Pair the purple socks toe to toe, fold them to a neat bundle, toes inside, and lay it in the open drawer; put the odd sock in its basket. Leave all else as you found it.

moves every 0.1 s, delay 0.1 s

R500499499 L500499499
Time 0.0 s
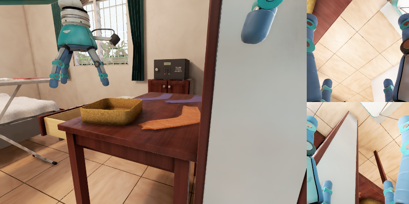C513 R534488268499600500407499537126t500427623i572500623m500572623r428500623e605445256 L454503340499600499593500462126t500573623i573500623m500427623r427500623e390460310 E523513

R500497499 L500497499
R500494499e500498500 L499493499e500498500
R499489499e499494501 L499488499e500494500
R499484499e499489500 L500484499e500490500
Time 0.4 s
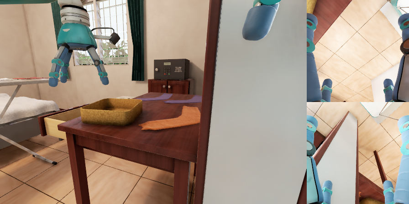C513 R535487268499600500407499537126t500427623i572500623m500572623r428500623e605445256 L454502340499600499593501462126t500573623i573500623m500427623r427500623e390460310 E523513

R499480499e499485499 L500481499e501486500
R500478499e499483499 L500477499e501484500
R500474499e499480498 L500473500e501481499
R500475499e499481498 L499475499e501482499
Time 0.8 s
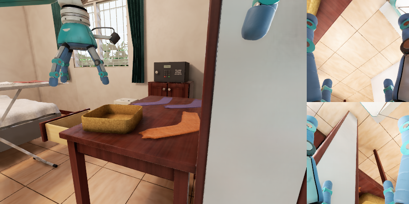C513 R535487268499600500407499537126t500427623i572500623m500572623r428500623e605448256 L454502340499600499593500462126t500573623i573500623m500427623r427500623e390463310 E523513

R499478499e499483499 L500478499e501484499
R499481499e499484499 L500481499e500485500
R500481499e500483499 L500481500e500484499
R500478499e500481499 L499478499e500482499
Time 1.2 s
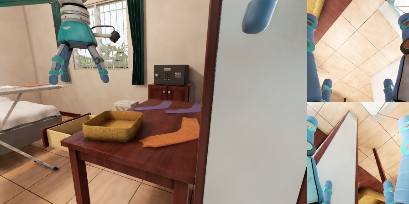C513 R534486268499600500407499537126t500427623i572500623m500572623r428500623e604448255 L454501340499600499593500462126t500573623i573500623m500427623r427500623e391464310 E523513

R500477499e499480499 L500477499e500480499
R500477500e499480499 L500477499e500480499
R500477500e499480499 L500477499e500481499
R499478499e499481499 L500478500e500482499
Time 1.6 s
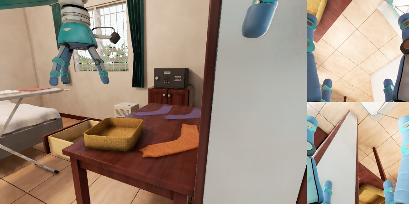C513 R535487268499600500407499538126t500427623i572500623m500572623r428500623e604449255 L454502340499600499593500462126t500573623i573500623m500427623r427500623e391465310 E523513

R499482499e500483499 L499481500e500484500
R500481499e500483499 L499480499e500484500
R500481499e500483500 L500481499e500483500
R500478499e500481500 L500479499e500481500
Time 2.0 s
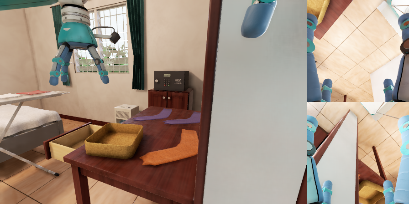C513 R535487268499600500407499538126t500427623i572500623m500572623r428500623e604450254 L454501340499600499593500462126t500573623i573500623m500427623r427500623e391466310 E523513

R500477499e500480500 L500477499e500480500
R499476499e499479500 L500476499e500480500
R499478499e499480500 L500478499e500481500
R500478499e500481500 L500478499e500481500
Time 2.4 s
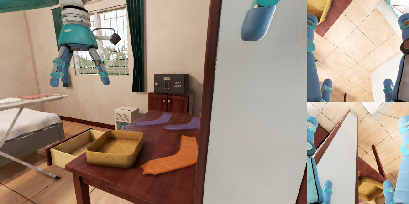C513 R535487268499600500407499537126t500427623i572500623m500572623r428500623e604451255 L455502340499600499593500462126t500573623i573500623m500427623r427500623e392467310 E523513

R500478499e500481500 L500478499e500481500
R500478499e500480500 L500477499e500481500
R500477499e500480500 L499477500e500481500
R500478499e500481500 L499478500e500482500
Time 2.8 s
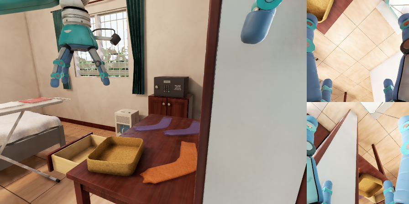C513 R535488268499600500407499537126t500427623i572500623m500572623r428500623e604452254 L455503340499600499593500462126t500573623i573500623m500427623r427500623e392469310 E523513

R499480500e500483501 L500480499e500484500
R499485499e500486502 L500485499e500486500
R500489499 L500490499
L499495499
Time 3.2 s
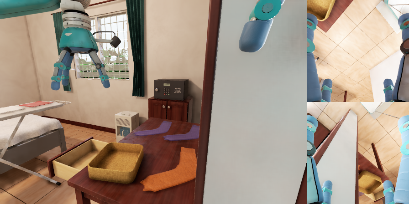C513 R535489268499600500407499537126t500427623i572500623m500572623r428500623e604453255 L455504341499600499593500462126t500573623i573500623m500427623r427500623e392470310 E523513

L499497499
hold
hold
hold
E500504
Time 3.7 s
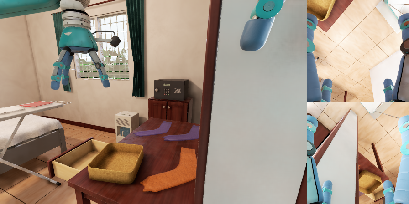C513 R535489268499600500407499537126t500427623i572500623m500572623r428500623e604452255 L454504341499600499593501462126t500573623i573500623m500427623r427500623e392469310 E523513

E499524
E498552
E498577
E498583
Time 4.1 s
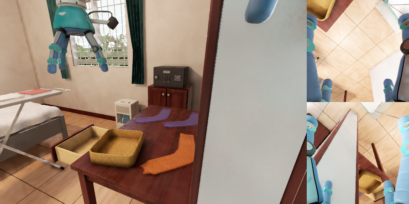C520 R535486269499600500407499537126t500427623i572500623m500572623r428500623e604449256 L454501341499600499593500463126t500573623i573500623m500427623r427500623e392466311 E522520

E498566
hold
hold
hold
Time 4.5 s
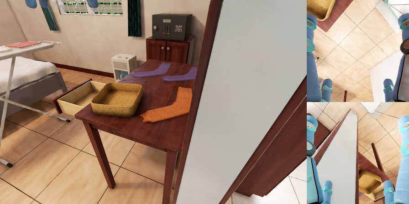C535 R534480272499600500407499536126t500427623i572500623m500572623r428500623e604443259 L453495343499600499593500463126t500573623i573500623m500427623r427500623e391460312 E522535

hold
hold
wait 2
B496500500
B484500500
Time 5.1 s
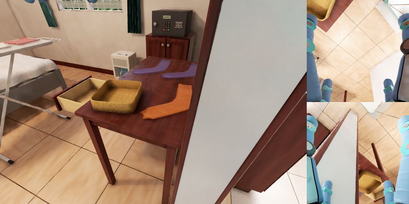C536 R534480272499600500407499536126t500427623i572500623m500572623r428500623e604443259 L453495343499600499593500464126t500573623i573500623m500427623r427500623e391460312 E522536

B469500501
B458500501
B454500501
B459500501
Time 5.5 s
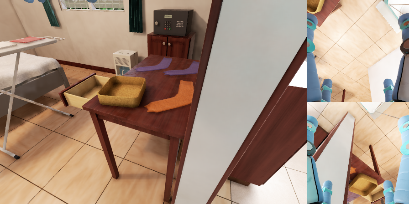C536 R534479272499600500407499536126t500427623i572500623m500572623r428500623e605443262 L453494343499600499593501464126t500573623i573500623m500427623r427500623e392460315 E522536

B471500501
B486500501
hold
hold
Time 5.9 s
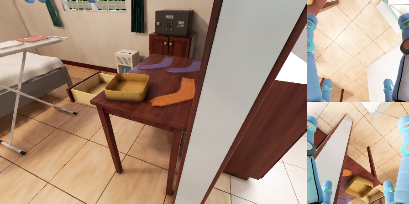C536 R534479272499600500407499536126t500427623i572500623m500572623r428500623e604443260 L453494343499600499593500463126t500573623i573500623m500427623r427500623e391460313 E522536

hold
hold
R499498498
hold
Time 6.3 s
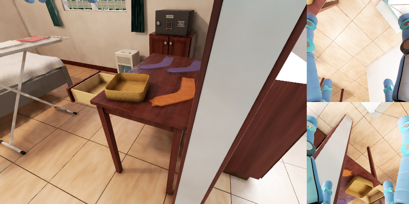C536 R534479272499600500407499536126t500427623i572500623m500572623r428500623e604443260 L453494343499600499593500463126t500573623i573500623m500427623r427500623e391460313 E522536

hold
hold
hold
hold
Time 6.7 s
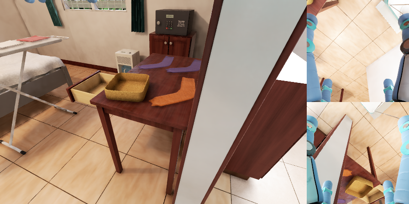C536 R534479272499600500407499536126t500427623i572500623m500572623r428500623e604443259 L453495343499600499593500463126t500573623i573500623m500427623r427500623e391460312 E522536

R500500500
R500502501500499500500
R499505503501498501500
R499509505502496502500e502516503
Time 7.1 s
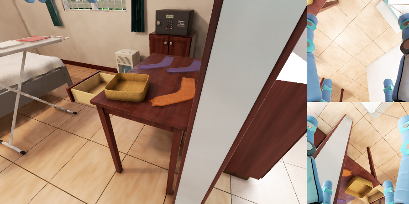C536 R534480273499600500406499535126t500427623i572500623m500572623r428500623e604444259 L453495343499600499593500464126t500573623i573500623m500427623r427500623e391460312 E522536

R499513507502495502500e501523505
R499516508502495503500e502526504
R498519510503494503500e503529503
R497522510504493504500e500533503
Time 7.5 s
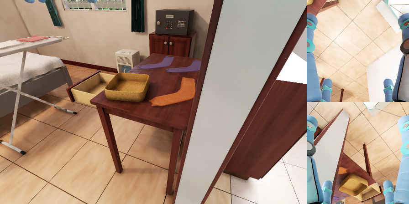C536 R534487276495600503404494528126t500427623i572500623m500572623r428500623e604452261 L453495343499600499593500463126t500573623i573500623m500427623r427500623e391460312 E522536

R497524510505493504500e501539502 Le499499500
R497526511505493505500e500543499
R496528511505493505500e498547497
R495529511506493505500e497549494
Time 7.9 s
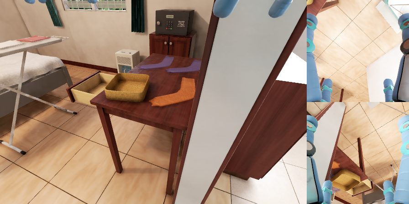C536 R532499282487599509403486517126t500427623i572500623m500572623r428500623e605469262 L453495343499600499593500464126t500573623i573500623m500427623r427500623e391460312 E522536

R495530509507493505500e496551490
R495531508508494506500e495554485
R496531507508496505500e493554481
R497530506508498505500e490554477
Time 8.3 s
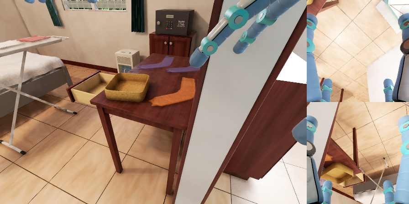C536 R530512286478596517403476506126t500427623i572500623m500572623r428500623e603491257 L453495343499600499593500464126t500573623i573500623m500427623r427500623e391460312 E522536

R498530505508499504500e487554473
R500530503508500503500e484552469
R503529501507502502500e482549465
R505529499507504501500e480546462
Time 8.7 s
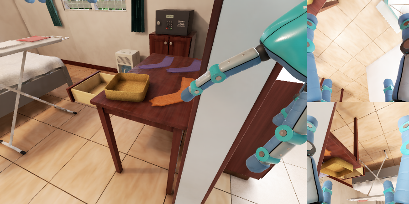C536 R530526289472592528404471502126t500427623i572500623m500572623r428500623e597514246 L453495343499600499593500464126t500573623i573500623m500427623r427500623e391460312 E522536

R508528496506505500500e478542459
R511528494504506498500e476537458
R513528491503507497500e474532457
R514527488502508496500e473527457
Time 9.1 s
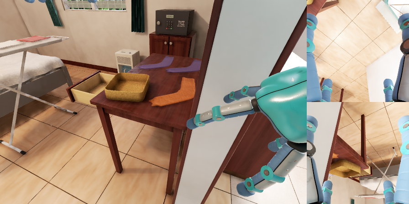C536 R534539288476590537405471508126t500427623i572500623m500572623r428500623e588533228 L453494343499600499593500464126t500573623i573500623m500427623r427500623e391460312 E522536

R516526485500508495500e472522458
R518525482498508494500e472518459
R518524479497508494500e473514461
R517522478496507494500e474510463
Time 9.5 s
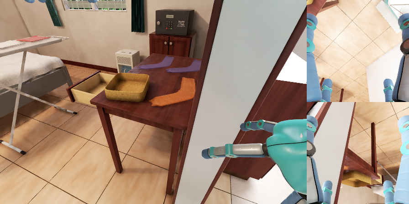C536 R542551281487592538404478520126t500427623i572500623m500572623r428500623e576543209 L453494343499600499593500464126t500573623i573500623m500427623r427500623e391460313 E522536

R516520477495507493500e475506466
R516518476495507493500e476504469
R514515477495506494500e479502473
R512513478495504495500e481501477
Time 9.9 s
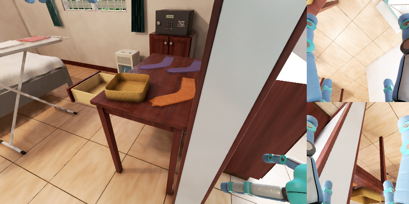C536 R550561271500595532405490531126t500427623i572500623m500572623r428500623e565546194 L453495343499600499593500463126t500573623i573500623m500427623r427500623e391460313 E522536

R510511480495504496500e484500481
R508508482495503496500e487499485
R506505486496502497500e490498489
R504504490497502498500e493499492
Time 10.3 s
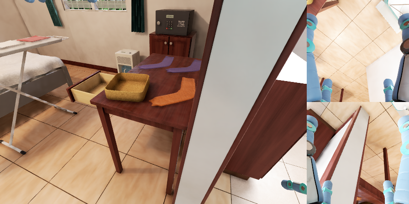C536 R554565262507597524407498536126t500427623i572500623m500572623r428500623e558546186 L453494343499600499593500463126t500573623i573500623m500427623r427500623e391460313 E522536

R502502495e496500496
hold
hold
hold
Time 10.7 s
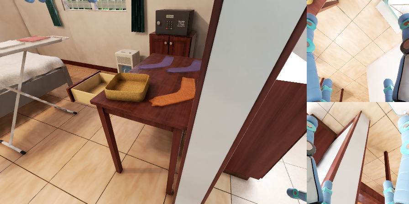C536 R555566260509597522407500537126t500427623i572500623m500572623r428500623e556546183 L453494343499600499593500463126t500573623i573500623m500427623r427500623e391460313 E522536

hold
R500498499
hold
R500498499
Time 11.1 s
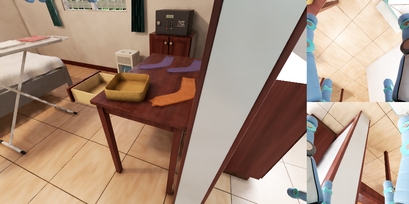C536 R555566260509597522407500537126t500427623i572500623m500572623r428500623e556546183 L453494343499600499593500464126t500573623i573500623m500427623r427500623e391460313 E522536

hold
hold
hold
E490507
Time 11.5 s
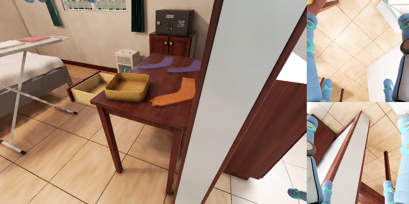C536 R555566260509597522407500537126t500427623i572500623m500572623r428500623e556546183 L453494343499600499593500464126t500573623i573500623m500427623r427500623e391460313 E522536

E466523
E438542
E421554
E426551
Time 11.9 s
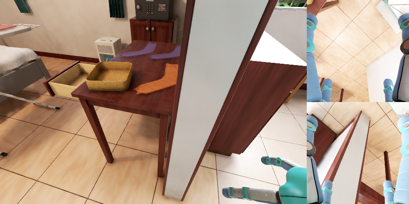C542 R550564270505597524402500522126t500427623i572500623m500572623r428500623e562544194 L435492336499600499598500479126t500573623i573500623m500427623r427500623e379458295 E513542

E450534
hold
hold
hold
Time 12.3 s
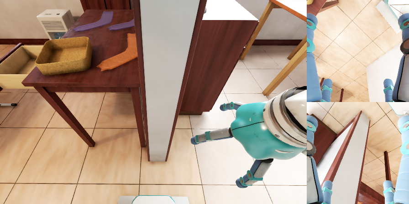C551 R540561282500597524400500500126t500427623i572500623m500572623r428500623e569541211 L414490321500600499600500500126t500573623i573500623m500427623r427500623e368455270 E500551

hold
hold
hold
hold
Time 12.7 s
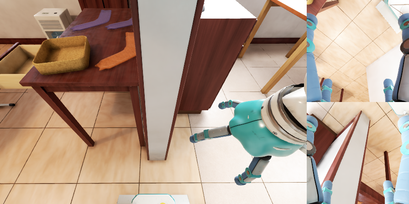C551 R540561282500597524400500500126t500427623i572500623m500572623r428500623e569541211 L414489321500600499600500501126t500573623i573500623m500427623r427500623e368455269 E500551

B500500504
B501500511
B502500520
B503501528
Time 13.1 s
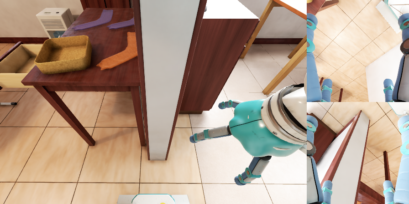C551 R540561282500597524400500500126t500427623i572500623m500572623r428500623e569541210 L414490321500600499600501501126t500573623i573500623m500427623r427500623e368455270 E500551

R499499499 L499499498 B505502535
R499499500 B506502542
B506503548
B506504554
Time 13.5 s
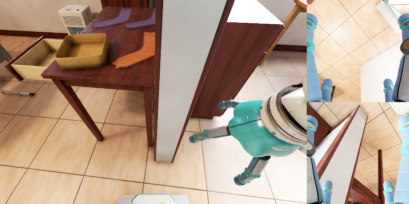C551 R540561282500597524400500500126t500427623i572500623m500572623r428500623e569541209 L414490321500600499600500501126t500573623i573500623m500427623r427500623e369455271 E500551

L500498498 B507506557
B508507559
R499499501 B509508564
B509510569
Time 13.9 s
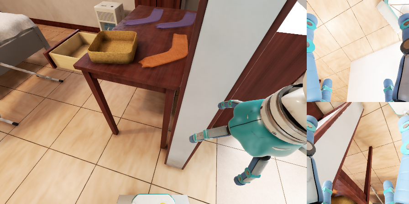C551 R540561282500597524400500500126t500427623i572500623m500572623r428500623e569541209 L414490321500600499600500501126t500573623i573500623m500427623r427500623e369455272 E500551

L500498499 B510512570
B511514569
B512516571
B513517571
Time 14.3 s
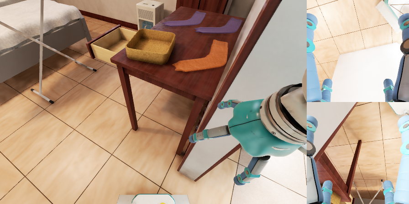C551 R540561282500597524400500500126t500427623i572500623m500572623r428500623e568541208 L414489321500600499600500501126t500573623i573500623m500427623r427500623e369455273 E500551

L500499500 B514519567
B514521563
B513522562
B512524559
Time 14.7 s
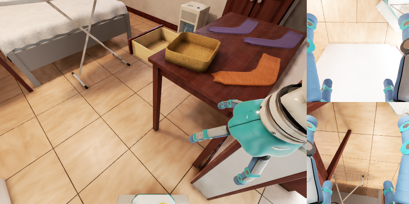C551 R540561282500597524400500500126t500427623i572500623m500572623r428500623e568541208 L413490321500600499600500501126t500573623i573500623m500427623r427500623e369455272 E500551

B512527554
B511528550
B510529548
B509531543
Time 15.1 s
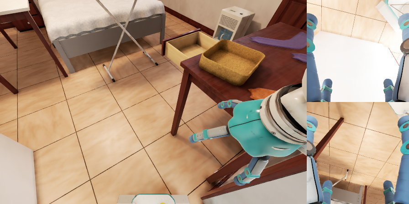C551 R540561282500597524400500500126t500427623i572500623m500572623r428500623e568541209 L413490321500600499600500501126t500573623i573500623m500427623r427500623e369455272 E500551

B507533535
B506534529
B505536523
L500499501 B504537516
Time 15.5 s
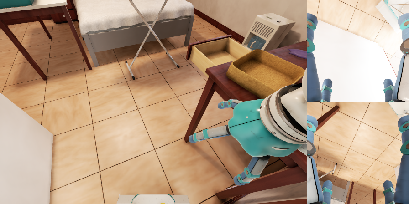C551 R540561282500597524400500500126t500427623i572500623m500572623r428500623e569541210 L413489321500600499600500501126t500573623i573500623m500427623r427500623e368455271 E500551

B502538507
B500539500
B499539498
hold
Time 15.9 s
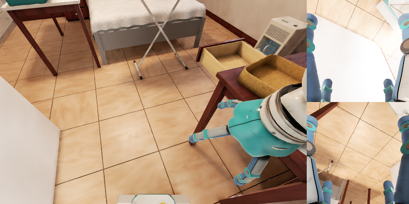C551 R540561282500597524400500500126t500427623i572500623m500572623r428500623e569541211 L414490321500600499600500501126t500573623i573500623m500427623r427500623e368455269 E500551

B500540496
B505539498
L500499500 B512539488
R500500502 B517539481
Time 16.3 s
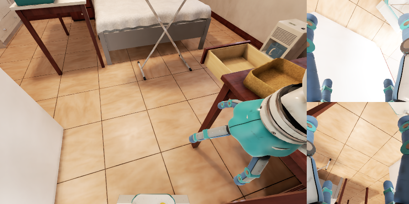C551 R540561282500597524400500500126t500427623i572500623m500572623r428500623e569541211 L413489321500600499600500501126t500573623i573500623m500427623r427500623e368455269 E500551

B522538479
B528538479
B534537478
R500499500 B539536478
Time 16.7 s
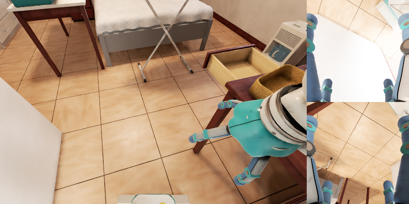C551 R540561282500597524400500500126t500427623i572500623m500572623r428500623e569541210 L414489321500600499600500501126t500573623i573500623m500427623r427500623e368455268 E500551

B544536478
B548535478
B553534477
B557533477
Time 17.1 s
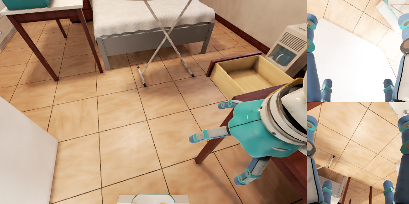C551 R540561282500597524400500500126t500427623i572500623m500572623r428500623e569541208 L414489321500600499600500501126t500573623i573500623m500427623r427500623e368455266 E500551

B559531477
B563530477
B566529477
B567528477
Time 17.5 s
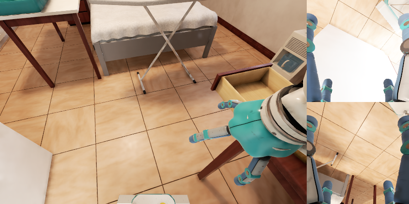C551 R540561282500597524400500500126t500427623i572500623m500572623r428500623e569541208 L414489321500600499600500501126t500573623i573500623m500427623r427500623e368455266 E500551

L501499500 B568526476
B569525476
B570524476
B572522476
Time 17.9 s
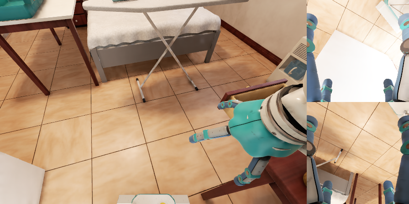C551 R540561282500597524400500500126t500427623i572500623m500572623r428500623e569541207 L414489321500600499600500501126t500573623i573500623m500427623r427500623e368455265 E500551

B570521476
B570520476
R501499499 B568518475
B566517475
